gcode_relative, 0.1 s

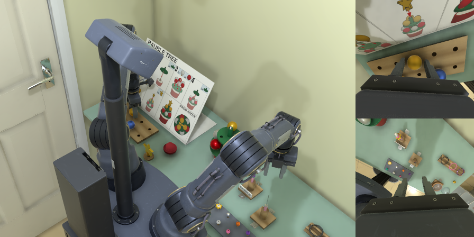R 395 -253 281, 0 0 -100, 60 -80 0, 40. L 360 491 36, 0 0 -100, -35 -94 0, 51. Base. Camera -499 -785 1497, 47 54 -70, 76 -65 2

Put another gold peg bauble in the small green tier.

T2 G91 G1 X0.0 Y0.0 Z0.0 A0.0 B0.0 C0.0 S11.3
